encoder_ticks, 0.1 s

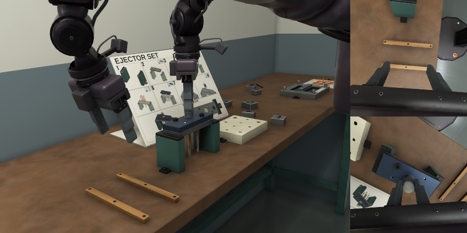R joints 113 7 -114 83 -71 25 132, 509 -4 157, 0 0 -100, -54 84 0, 23. L joints 110 64 -109 101 -74 24 -140, 481 264 164, 0 -34 -94, -100 0 -1, 75. Torso joints 749. Base. Camera -15 655 375, 63 -72 -29, -76 -65 -4
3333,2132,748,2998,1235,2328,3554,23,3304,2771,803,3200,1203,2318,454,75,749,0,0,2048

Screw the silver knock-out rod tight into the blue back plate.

3298,2141,793,2982,1192,2298,3831,0,3303,2770,803,3200,1203,2318,454,75,749,0,0,2048
